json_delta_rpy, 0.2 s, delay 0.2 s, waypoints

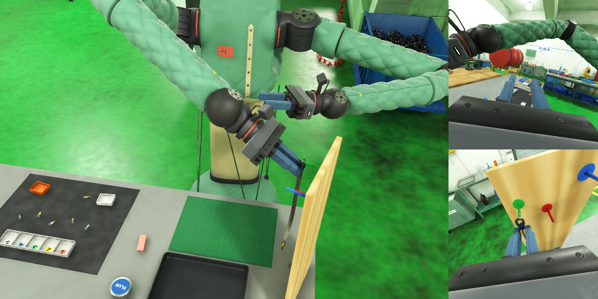R 881 165 360, 36 80 -48, 91 -42 -1, 11. L 638 98 379, 29 -94 19, -95 -30 -2, 32. Camera 1516 42 925, -77 -5 -64, -7 100 0

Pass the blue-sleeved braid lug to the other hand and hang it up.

{"right": {"position": {"x": 1.8, "y": 4.1, "z": -2.0}, "grip": 0.00}, "left": {"position": {"x": 0.2, "y": 0.1, "z": -0.1}, "rotation": {"roll": 0.3, "pitch": 0.2, "yaw": 0.2}}}
